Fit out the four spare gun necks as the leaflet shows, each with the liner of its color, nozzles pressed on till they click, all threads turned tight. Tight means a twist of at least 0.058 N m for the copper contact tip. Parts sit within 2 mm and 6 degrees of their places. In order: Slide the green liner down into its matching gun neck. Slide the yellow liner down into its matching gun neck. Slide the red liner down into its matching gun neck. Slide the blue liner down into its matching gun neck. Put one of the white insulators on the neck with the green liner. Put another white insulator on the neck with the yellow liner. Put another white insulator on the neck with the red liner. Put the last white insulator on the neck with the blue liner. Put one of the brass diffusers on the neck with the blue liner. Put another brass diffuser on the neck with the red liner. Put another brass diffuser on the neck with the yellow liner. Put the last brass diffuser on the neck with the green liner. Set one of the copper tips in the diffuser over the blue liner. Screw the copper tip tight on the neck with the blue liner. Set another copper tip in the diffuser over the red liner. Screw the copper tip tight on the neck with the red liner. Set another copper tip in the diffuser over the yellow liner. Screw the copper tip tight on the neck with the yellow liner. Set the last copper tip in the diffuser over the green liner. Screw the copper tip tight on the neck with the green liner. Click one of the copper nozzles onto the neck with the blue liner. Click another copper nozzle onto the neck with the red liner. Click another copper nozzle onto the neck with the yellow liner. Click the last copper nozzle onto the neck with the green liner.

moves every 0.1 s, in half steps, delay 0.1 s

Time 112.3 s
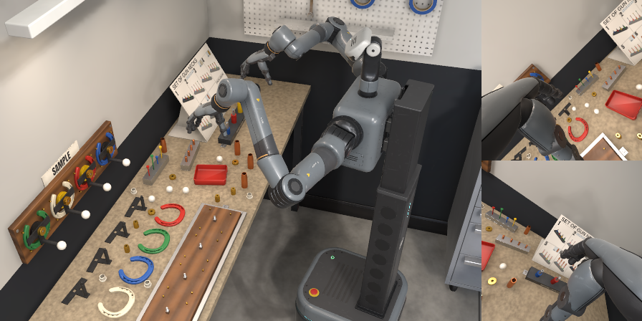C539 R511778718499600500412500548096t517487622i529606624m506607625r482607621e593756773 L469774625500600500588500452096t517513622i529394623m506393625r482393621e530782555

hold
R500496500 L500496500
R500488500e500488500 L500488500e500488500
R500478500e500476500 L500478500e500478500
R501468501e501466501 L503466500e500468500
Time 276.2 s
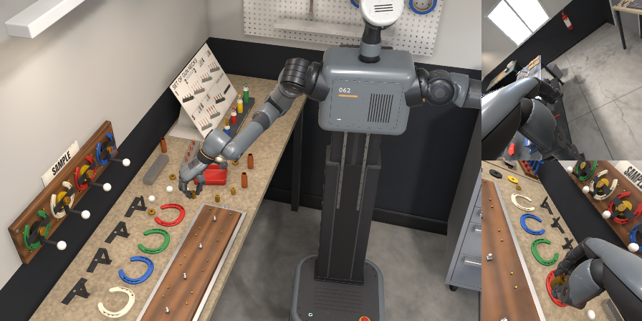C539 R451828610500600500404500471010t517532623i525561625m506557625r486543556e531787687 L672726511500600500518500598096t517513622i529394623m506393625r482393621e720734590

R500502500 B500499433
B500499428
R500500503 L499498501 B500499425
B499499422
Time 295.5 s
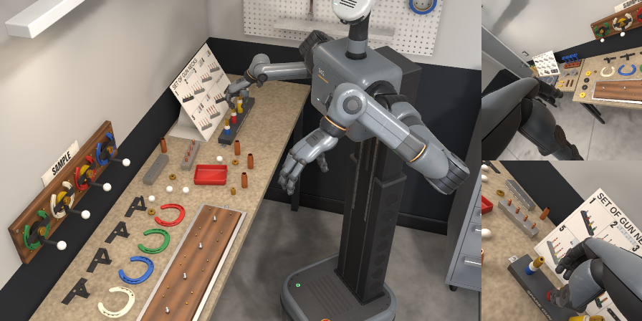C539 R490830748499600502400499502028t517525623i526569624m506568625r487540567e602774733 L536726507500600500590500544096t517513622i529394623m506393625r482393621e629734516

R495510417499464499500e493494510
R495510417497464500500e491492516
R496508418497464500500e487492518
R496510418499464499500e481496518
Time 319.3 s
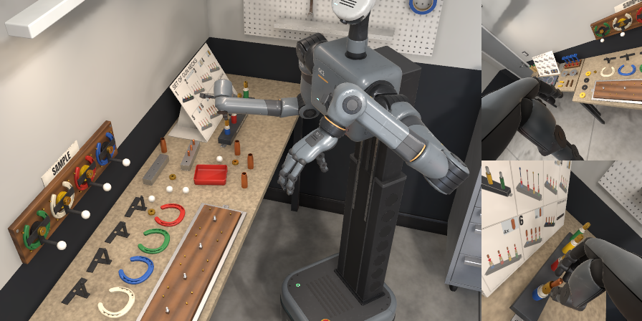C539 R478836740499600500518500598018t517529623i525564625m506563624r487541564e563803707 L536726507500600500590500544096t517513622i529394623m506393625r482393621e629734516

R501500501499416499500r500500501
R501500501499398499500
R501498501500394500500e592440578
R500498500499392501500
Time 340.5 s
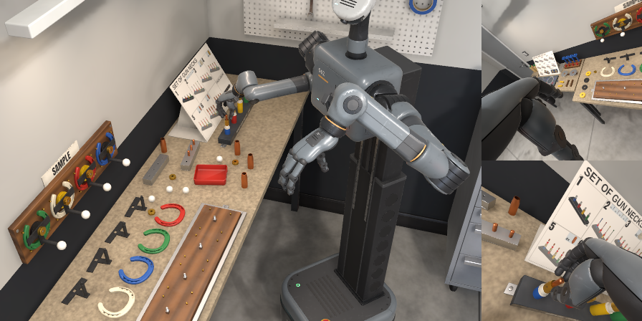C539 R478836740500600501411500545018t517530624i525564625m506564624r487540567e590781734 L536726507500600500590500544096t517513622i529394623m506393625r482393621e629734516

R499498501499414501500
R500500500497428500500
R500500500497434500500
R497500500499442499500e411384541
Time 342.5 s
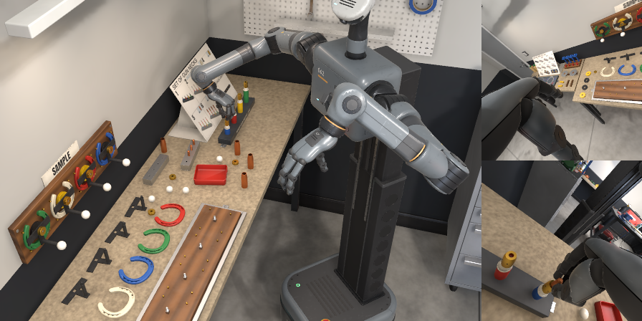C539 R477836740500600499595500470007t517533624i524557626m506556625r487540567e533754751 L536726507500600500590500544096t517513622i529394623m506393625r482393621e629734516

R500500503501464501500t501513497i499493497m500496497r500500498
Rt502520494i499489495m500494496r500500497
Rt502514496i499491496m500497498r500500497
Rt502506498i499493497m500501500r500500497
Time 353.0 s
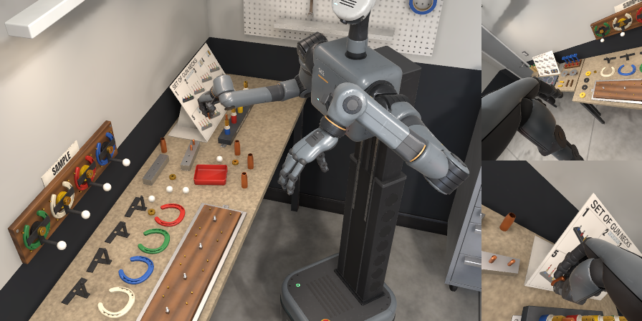C539 R462826732508599514425497566000t516539623i524558625m506551622r486542557e564792729 L536726507500600500590500544096t517513622i529394623m506393625r482393621e629734516

R562470575e573468523
R560476574499500501500
R557484571499500501500
R551498563500500503500t504508497
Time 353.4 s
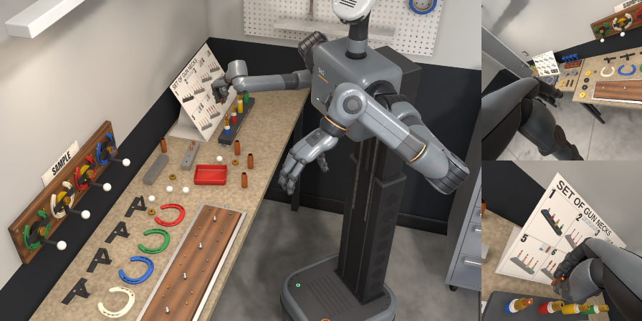C539 R475819748507599514426496567000t516539623i524558625m506551622r486542557e580786733 L536726507500600500590500544096t517513622i529394623m506393625r482393621e629734516

R542512552500500503500
R529528537500500503500
R518542525500500503500
R511544512
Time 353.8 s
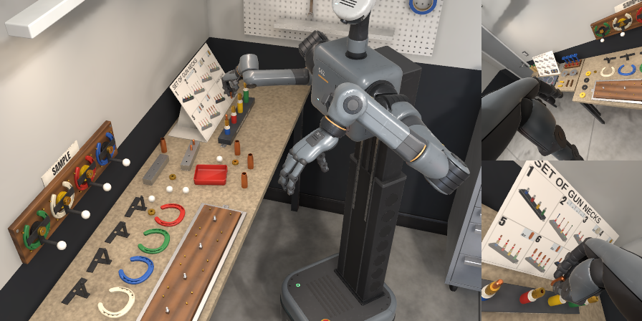C539 R484822760504599513426494567000t517538623i524558625m506550622r486542557e591782732 L536726507500600500590500544096t517513622i529394623m506393625r482393621e629734516

R503534503e504502496
R499518499
R500506500
hold
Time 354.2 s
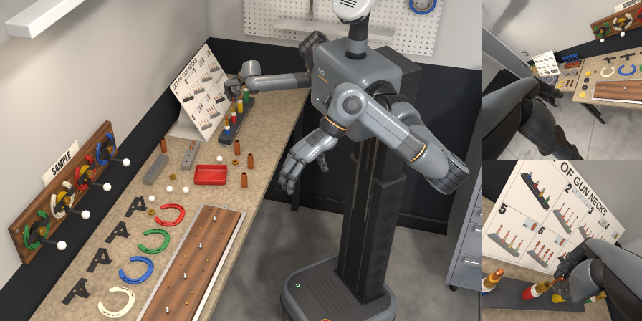C539 R486829761504599513426494567000t517538623i524558625m506550622r486542557e593783730 L536726507500600500590500544096t517513622i529394623m506393625r482393621e629734516

hold
R500506500509500505500
R500510497520500510500
R501512496525500512500
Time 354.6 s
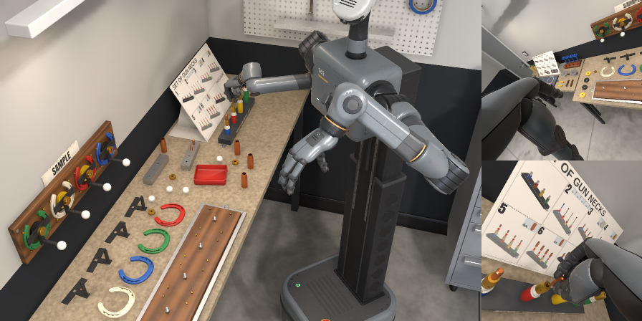C539 R486830762501598518426489566000t517538623i524558625m506550622r486542557e594783729 L536726507500600500590500544096t517513622i529394623m506393625r482393621e629734516

R501510496522498512500
R503506497515498508500
hold
hold
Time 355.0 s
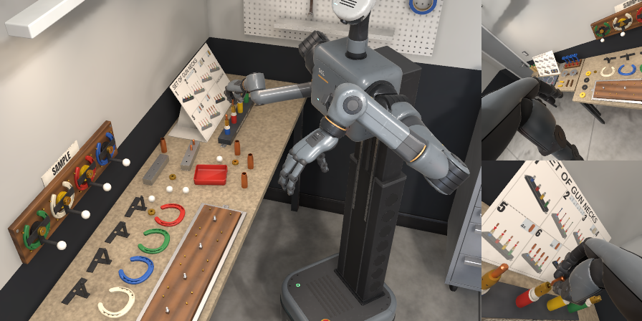C539 R486831761494595531427475563000t517538623i524558625m506550622r486542557e597786724 L536726507500600500590500544096t517513622i529394623m506393625r482393621e629734516

R499500501
hold
hold
R500502500499500499500
R497504500497500497500
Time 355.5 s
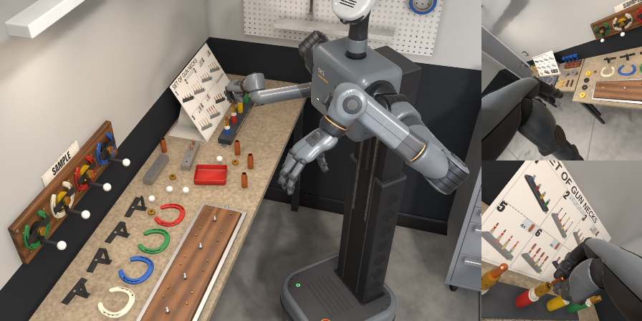C539 R486831761494595531427475563000t517538623i524558625m506550622r486542557e597786723 L536726507500600500590500544096t517513622i529394623m506393625r482393621e629734516

R497506500497500497500t502508498i499490496
R500506500
R501508501
R500508500
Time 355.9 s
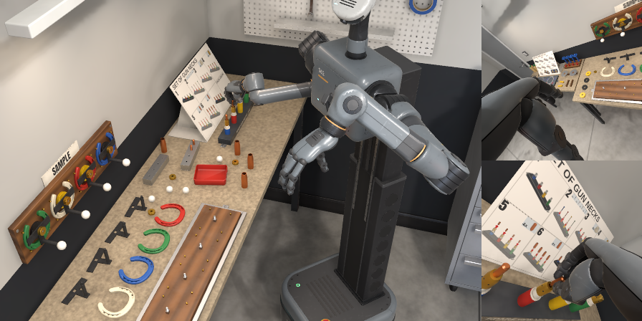C539 R485833761496595530426477563000t517538623i524557624m506550622r486542557e596786724 L536726507500600500590500544096t517513622i529394623m506393625r482393621e629734516

R500506500
R500506500
R500506500
hold
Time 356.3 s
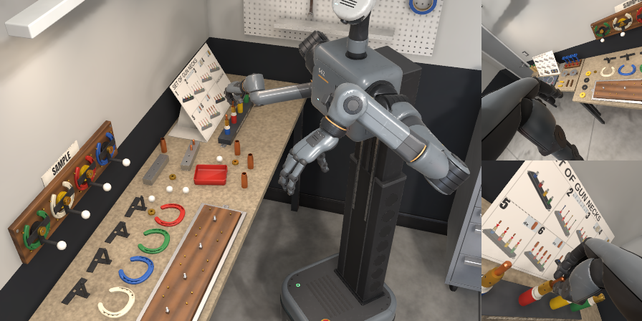C539 R485834761496595530426477563000t516538623i524557624m506550622r486542557e596786724 L536726507500600500590500544096t517513622i529394623m506393625r482393621e629734516

hold
R500504500496516499500t505515495i499489496m500497499
R499504501493532499500t505518494i499488496m500495498
R497504503490538499500i499487495
R497502503490538499500i499486495e458528484
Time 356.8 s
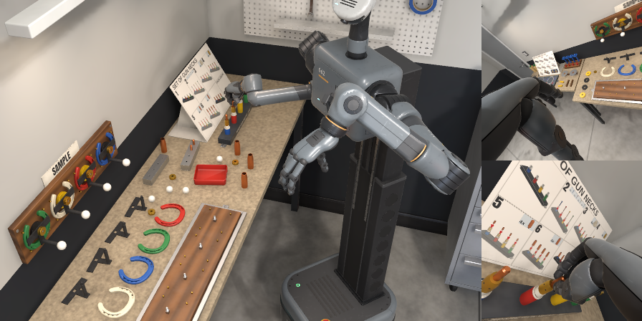C539 R485834761499596527434479572000t516539623i524557625m506549622r486542557e592789721 L537726507500600500590500544096t517513622i529394623m506393625r482393621e629734516

R497502503492538500500
R497502503490538502500
R497502503490538502500
R499502501493536502500
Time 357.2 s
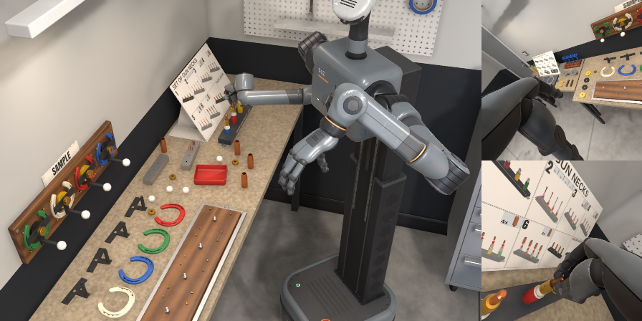C539 R485834761505598519457485589000t516539623i524557625m506548621r486542557e583795717 L536726507500600500590500544096t517513622i529394623m506393625r482393621e629734516

R499502501493536502500
R497502503492538503500
R497500503493538505500e458512486
R499500501493536505500
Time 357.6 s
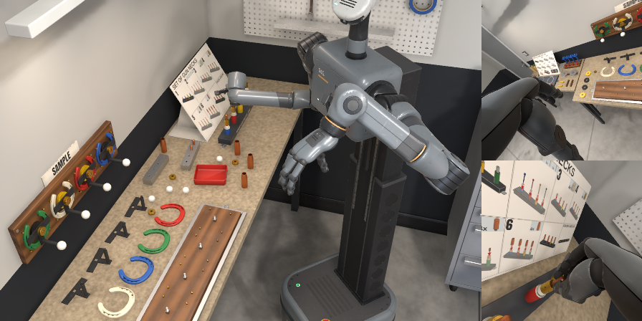C539 R485834761507599512483490598000t516539623i524557625m506548621r486542557e574800712 L536726507500600500590500544096t517513622i529394623m506393625r482393621e629734516

R499500504493536505500t505519493i499485494m500497499
R500500503495538506500
R499500501496538507500
R499502501493536507500t504515495i499489496m500498499
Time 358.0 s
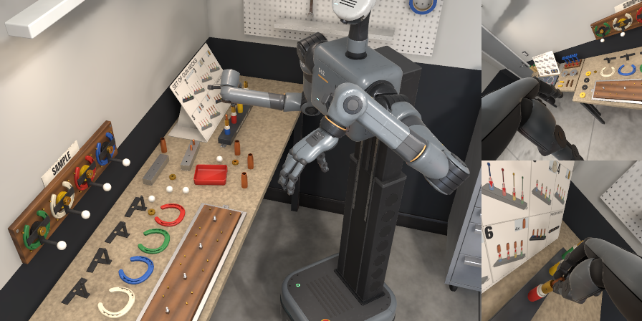C539 R485833761505600505512495599000t516539623i524557625m506547621r486542557e565802709 L536726507500600500590500544096t517513622i529394623m506393625r482393621e629734516

R499502501493536507500t502505499i500496499m500499500
R499502501496534507500t500499500i500501500m500501500
R499502501499522504500t500499500i500501500m500502500
Rt500498500i500502500m500503500
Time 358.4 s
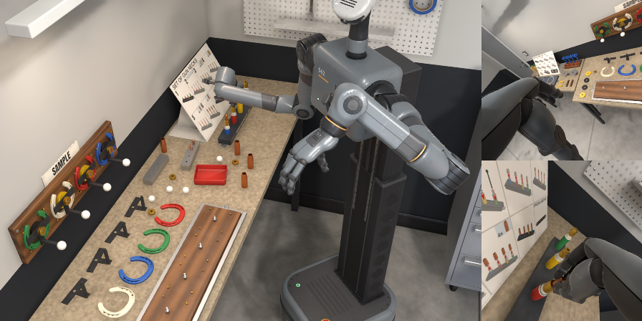C539 R484833761500600500538500592000t516537624i524558625m506547622r486542557e557803705 L536726507500600500590500544096t517513622i529394623m506393625r482393621e629734516

Rt501498500i500502500m500503501
Rt501494499i501505499m500509501r500499502
Rt501494500i501507500m500516503r500499505
Ri500504500m500517503r500498506
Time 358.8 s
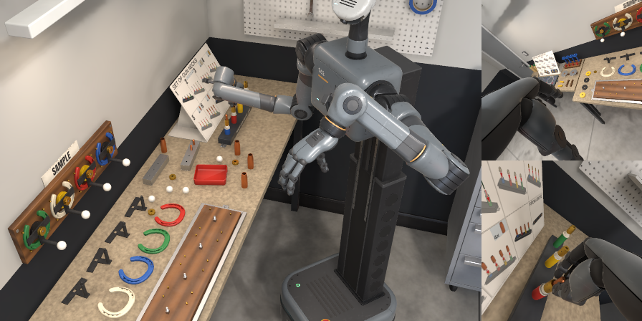C539 R484834761500600500541500591005t516534624i525561625m506551622r487542557e557803705 L536726507500600500590500544096t517513622i529394623m506393625r482393621e629734516

Rm500509502r500499506
R500500500500492500500m500501501r500499505
R500498500500478500500m500498500r500500503e528498514
R503498500500456500500
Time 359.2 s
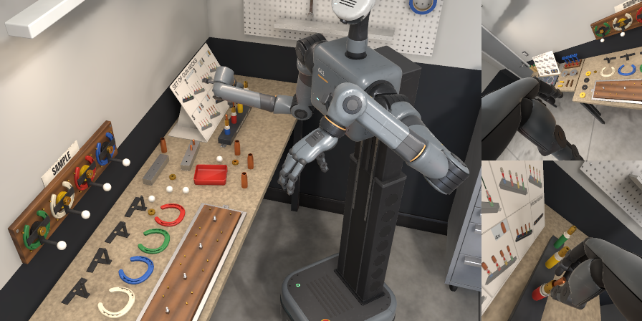C539 R484834761500600500539500592019t517530624i525565625m506566625r487540565e557803705 L536726507500600500590500544096t517513622i529394623m506393625r482393621e629734516

R503496503500426500500r500500501e589482545
R503498503499406501500e611464565
R501500501497400500500
R500500500497400500500
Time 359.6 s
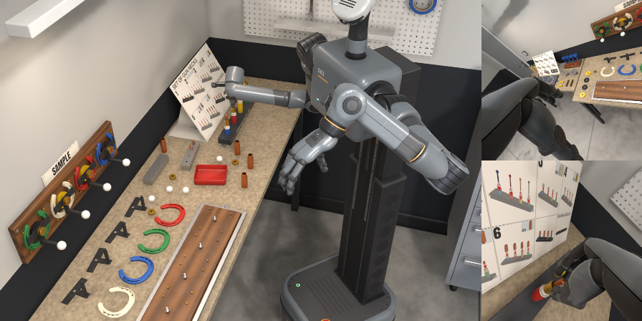C539 R484833761500600500490500599019t517530624i525565625m506564624r487540567e574799714 L536726507500600501590500544096t517513622i529394623m506393625r482393621e629734516

R500498500499398501500
R500498500499398501500
R499498501499398501500
R500498503497400503500
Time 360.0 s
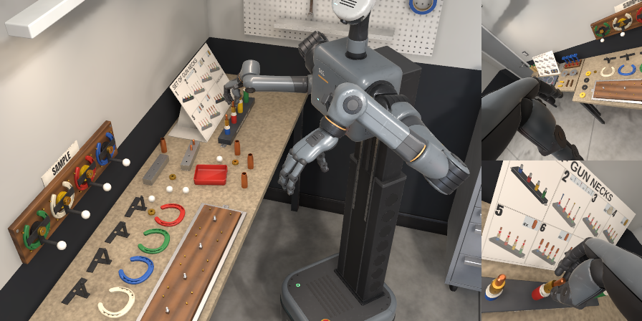C539 R485833761501600500424501565019t517530624i525565625m506564624r487540567e592787726 L536726507500600500590500544096t517513622i529394623m506393625r482393621e629734516

R500498503497404503500
R500498503497408500500e483390587
R499498501497412500500
R497498500497416500500e450450546
